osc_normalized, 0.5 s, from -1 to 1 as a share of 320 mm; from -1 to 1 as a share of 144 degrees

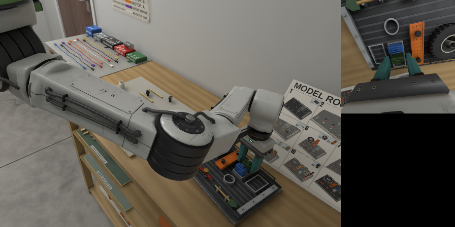R 818 -324 66, 0 0 -100, 15 99 0, 44. Base. Camera 269 -532 649, 55 58 -60, 74 -67 3

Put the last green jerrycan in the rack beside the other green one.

[-0.119, 0.261, 0.115, 0.000, 0.002, 0.111, -0.07, 0.000, 0.000, 0.000]
